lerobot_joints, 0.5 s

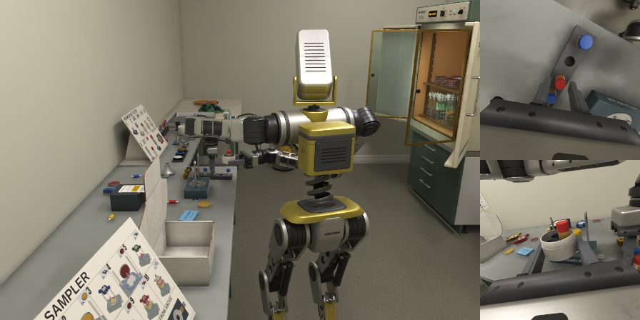R joints 35 -1 -57 78 -72 39 -77, 380 242 138, -8 100 0, 100 8 0, 57. L joints 84 40 -99 67 91 -77 111, 547 284 50, 0 0 -100, -99 12 0, 34. Torso joints 397. Base. Camera -1305 648 687, 92 -25 -30, -27 -96 -1
{"right_j1.pos": 35.0, "right_j2.pos": -1.2, "right_j3.pos": -56.7, "right_j4.pos": 77.7, "right_j5.pos": -71.9, "right_j6.pos": 39.5, "right_j7.pos": -76.9, "right_grip.pos": 52, "left_j1.pos": 84.3, "left_j2.pos": 39.8, "left_j3.pos": -98.9, "left_j4.pos": 67.3, "left_j5.pos": 90.9, "left_j6.pos": -76.7, "left_j7.pos": 111.0, "left_grip.pos": 31, "t1.pos": 397.1, "forward.pos": 0.0, "left.pos": 0.0, "turn_left.pos": 0.0}

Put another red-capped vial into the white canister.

{"right_j1.pos": 35.0, "right_j2.pos": -1.2, "right_j3.pos": -56.7, "right_j4.pos": 77.7, "right_j5.pos": -71.9, "right_j6.pos": 39.5, "right_j7.pos": -76.9, "right_grip.pos": 43, "left_j1.pos": 84.4, "left_j2.pos": 39.8, "left_j3.pos": -98.9, "left_j4.pos": 67.4, "left_j5.pos": 90.9, "left_j6.pos": -76.8, "left_j7.pos": 111.1, "left_grip.pos": 13, "t1.pos": 397.1, "forward.pos": 0.1, "left.pos": -0.2, "turn_left.pos": 0.0}
